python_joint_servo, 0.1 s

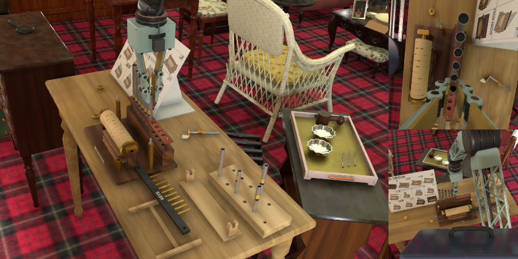R joints -2 38 105 0 37 -87, 786 26 980, 0 0 -100, 100 -2 0, 13. Torso joints 154. Camera 295 -1013 1648, 44 69 -57, 86 -50 7
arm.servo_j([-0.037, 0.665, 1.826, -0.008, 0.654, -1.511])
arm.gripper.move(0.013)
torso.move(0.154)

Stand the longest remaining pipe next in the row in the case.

arm.servo_j([-0.037, 0.672, 1.830, -0.008, 0.641, -1.511])
arm.gripper.move(0.010)
